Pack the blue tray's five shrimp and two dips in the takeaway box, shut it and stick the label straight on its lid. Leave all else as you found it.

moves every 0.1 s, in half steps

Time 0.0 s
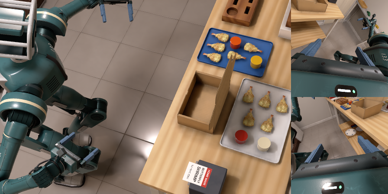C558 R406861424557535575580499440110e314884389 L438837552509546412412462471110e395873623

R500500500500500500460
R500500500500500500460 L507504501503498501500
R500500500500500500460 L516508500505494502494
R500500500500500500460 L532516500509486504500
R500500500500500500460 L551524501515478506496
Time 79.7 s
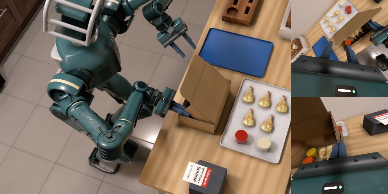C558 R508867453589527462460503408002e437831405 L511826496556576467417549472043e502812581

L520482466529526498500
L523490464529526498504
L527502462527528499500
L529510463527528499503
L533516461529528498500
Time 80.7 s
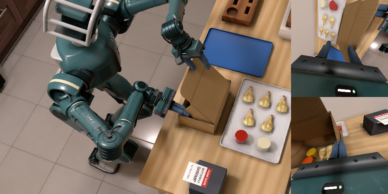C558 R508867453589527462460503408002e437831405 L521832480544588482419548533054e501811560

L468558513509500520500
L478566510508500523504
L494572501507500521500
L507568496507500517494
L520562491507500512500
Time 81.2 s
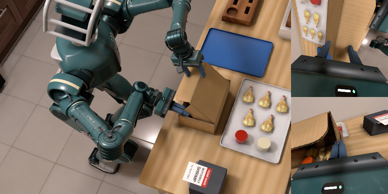C558 R508868453589526462460503408002e437831405 L517847482529595488412532536051e504818560

L530552488505498509487
L530540488501500506500
L526536492503500505500
L518530495
L511524499502498503500
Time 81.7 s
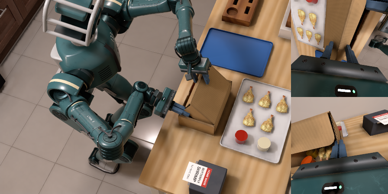C558 R508868453588526461459502409002e437831405 L522854479525596490411527537039e505822557

hold
hold
L503516501501498502493
hold
hold
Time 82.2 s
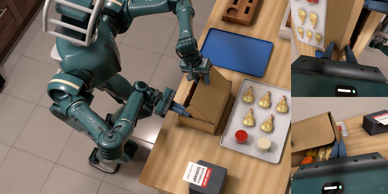C558 R508868453588526461459502409002e438831405 L523854479525596489411527536036e505822557

hold
R500498500500500500511
L500516500502500503508
hold
hold
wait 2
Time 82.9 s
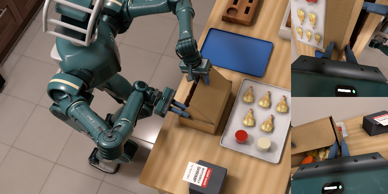C558 R508867453589525461459502409013e437831405 L523855479525596490411527536036e505822557

R498502501 L503510501
R486502508
R469502515e506486506
R458502519e510470517
R458500515e508462518 L503510501
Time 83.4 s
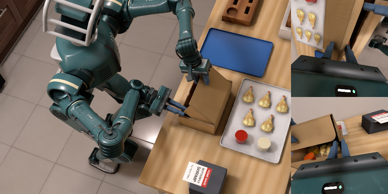C558 R502867455589526461460502409013e438828407 L522855479525596490411527537036e505822557

R472494500495502503500e499458510 L501514502498500497500
R487486477491504508503e482448505 L498518501495500491500
R493472451483508514500e460446490 L495526503492498482500
R491460431476510518503e441454476 L491532505490498474500
R490456421471508521500e429460471 L488536507487498468500
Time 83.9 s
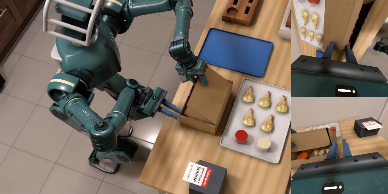C558 R497862447585528454456488411019e432816406 L521859480537592485415540534036e506824561

R489462424467506523500e430466473 L488538507486500467500
R490472430467500523500e434476477 L490538506487500468500e501506522
R493484439469494522505 L491534505490500474510
R495494446469490522500 L491518505498500497506
R498502451469486522500 L491506505507500521511
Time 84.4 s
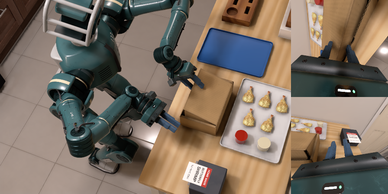C558 R495855430580529448463455419024e414811400 L518867481556579477426561530046e507825566

R498506455471484521500e446522473 L491500505515500535500
R498510460471482521503e447546468 L487504505516500537515
R497514463471482521500e450556468 L482510505515500535500
R497516463472480520500e446558473 L481520506513500532508
R498514464472480520500e442552475 L481530506510500526500
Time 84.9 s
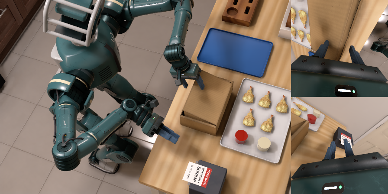C558 R495858419582531452486430430027e400821392 L514868483530595488412532536068e507827563

R497514463471480521504e446550482 L485536506508500518500
R497516463472480523500e449544487 L489536504505500513500
R497516463473480522500e448540490 L493530504504500507500
R497514463472480520500 L495520503
R497516463471480521504 L498506501501500502500
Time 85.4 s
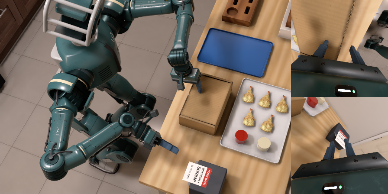C558 R494862410584535459511414450031e387832389 L512875484520598491410522536069e508831562

R498516464471480521500 L498492501501500502500
R498516464472480520500e465526499 L503472501499498503488
R496514464472480520500 L520448498493492504500
R496514465474482519503 L536436496489484509475
R497510474479486516500 L553448496485476513500
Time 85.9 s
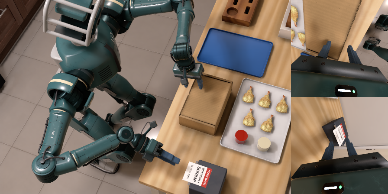C558 R494865400584540464534409477038e379837389 L515866483517598488407520531048e507828563

R499508482487490510500 L561466493482472517474
R500504491493496504500 L563478494481472520500
L564478491481472520477
L562478492482472517500
L558480493484474516486
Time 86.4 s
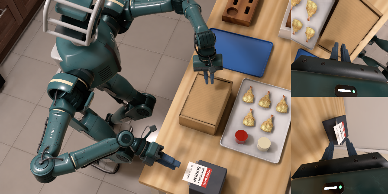C558 R494866398584542465538409484038e378838389 L532859482506597476400507504006e508829563

L544484493486480512500
L529490495491488508500
L515496498495494503500
hold
hold
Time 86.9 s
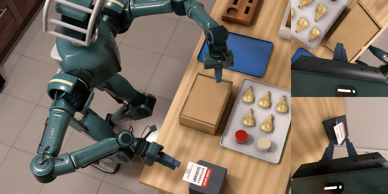C558 R494866398584542465538409484038e378838389 L538857481502595469400500493000e508829562

hold
hold
R508504498
R517510497501500502500
R533516493
R542520488
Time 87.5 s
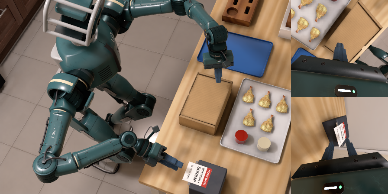C558 R497868397584542465539409484038e382836389 L538857481502595469400500493000e508829562

R537516488
R527506491
R513500495
hold
hold
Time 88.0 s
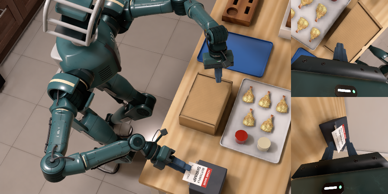C558 R503870395584542465539409484038e387835388 L538857481502595469400500493000e508829562

R500500500500500500462
hold
hold
hold
hold
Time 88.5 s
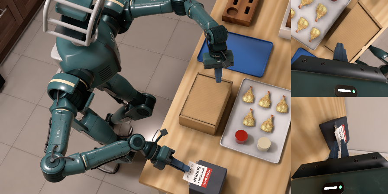C558 R503870395584542465539409484005e387835388 L538857481502595469400500493000e508829562

hold
R500498500
R498488501
R498472501
R495448503
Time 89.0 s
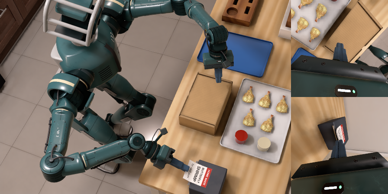C558 R503868396584542465539409484000e387834388 L539857481502595469400500493000e508829562

R490434503
R490438503
R493460504
R498480501
R500494500
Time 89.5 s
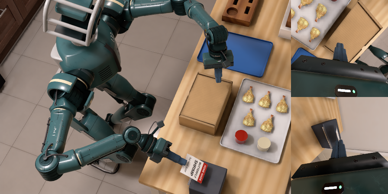C558 R501855396584543465539409484000e385832389 L538857481502595469400500493000e508829562

hold
hold
R503500514
R508500535e519484501
R516500562e541470504
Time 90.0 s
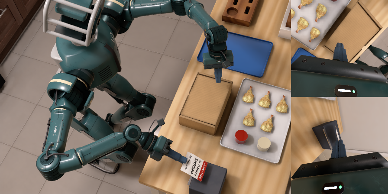C558 R502855399584542465539409484000e386831389 L538857481502595469400500493000e508829562

R521500582
R525500598
R528500606
R527498604e594458528
R526500607e597458537
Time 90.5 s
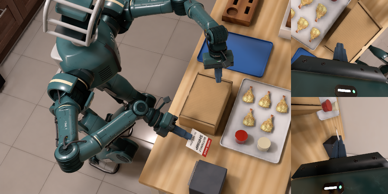C558 R508855424584543465539410484000e406822393 L538857481502595469400500493000e508829562

R526498607499500498500e599460545 L500500500
R528500606e598468552
R527500604e595472559
R525500605e591478568
R525500605e585480574
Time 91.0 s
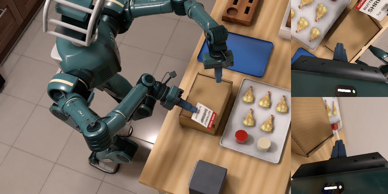C558 R514855451584542465539409484000e431813408 L538857481502595469400500493000e508829562

R527502604e581486578
R525508598e574494578
R520516585
R512530553
R502542520
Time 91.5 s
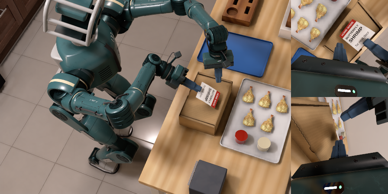C558 R519859474584542465539409484000e449813426 L538856481502595469400500493000e508829562

R497544502
R492540502 L499500498
R493534504 L497508490
R493528504 L489518476
R496516500 L479536454500502500500
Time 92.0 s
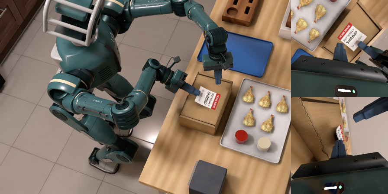C558 R518868475584542465539409484000e452818427 L538858479502595469400500493000e508830561

L473546440500504500500
L477552447502504499500
L481550462500504500500
L490542483
L497530495
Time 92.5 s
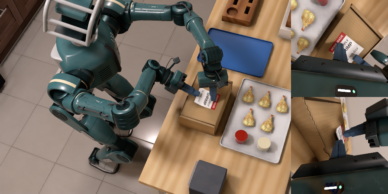C558 R517869475584542465539409484000e452818427 L533870468501595469400500496000e507835553

L500514500
hold
L500506500
hold
R500500500500500500512
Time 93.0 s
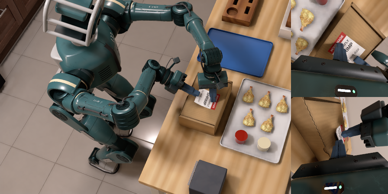C558 R517869475584542465539409484000e452818427 L533872468501595469400500496000e507836554

R500496500
R500494500
R500494500
R497496502
R487496505
